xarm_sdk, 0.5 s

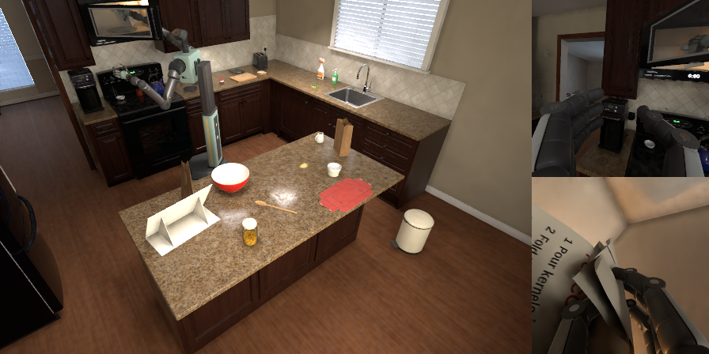R 869 -311 1857, 94 -11 33, -7 88 47, 0, tips 0 -7 143, 23 -4 145, 0 11 150, -23 -6 144. L 532 442 1468, 88 -40 26, -42 -91 1, 46, tips 0 33 145, 23 -31 146, 0 -32 147, -23 -31 146. Base. Camera -1271 2949 2303, 15 -80 -59, -98 -18 0
right.set_servo_cartesian([868.5, -311.0, 1857.3, 54.5, 55.1, 53.2])
right.set_gripper_position(1)
right.move_thumb(0.0, -7.2, 142.9)
right.move_index(23.0, -3.8, 144.9)
right.move_middle(0.0, 10.7, 150.4)
right.move_ring(-23.0, -6.1, 143.6)
left.set_servo_cartesian([532.2, 442.0, 1467.5, 1.8, -74.7, 153.4])
left.set_gripper_position(313)
left.move_thumb(0.0, 32.5, 144.9)
left.move_index(23.0, -31.2, 146.4)
left.move_middle(0.0, -31.6, 146.5)
left.move_ring(-23.0, -31.0, 146.4)
base.move(0.0, 0.0, 0.0)

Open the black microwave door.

right.set_servo_cartesian([903.0, -318.8, 1839.5, 63.0, 44.2, 65.9])
right.move_thumb(0.0, 1.0, 139.1)
right.move_index(23.0, -6.2, 143.7)
right.move_middle(0.0, -6.8, 143.1)
right.move_ring(-23.0, -7.0, 143.0)
left.set_servo_cartesian([531.0, 443.0, 1467.6, 1.5, -74.7, 153.7])
left.set_gripper_position(316)
left.move_thumb(0.0, 32.9, 145.0)
left.move_index(23.0, -31.7, 146.4)
left.move_middle(0.0, -31.9, 146.5)
left.move_ring(-23.0, -31.1, 146.4)
base.move(-0.1, 0.0, 0.0)
